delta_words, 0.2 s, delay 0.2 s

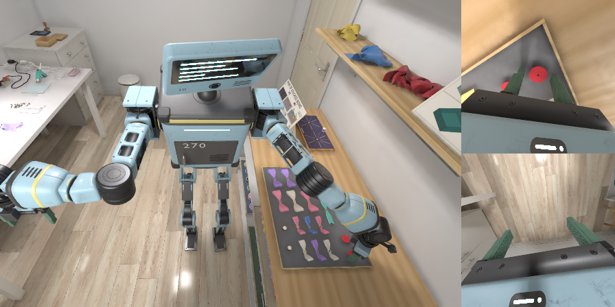R -597 742 399, 0 100 0, 99 0 11, 110. L 594 939 414, 0 100 0, -63 0 -78, 52. Base. Camera 969, 6 69 72, 100 -8 0

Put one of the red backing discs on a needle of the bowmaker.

R right 0 L right 0 close 52
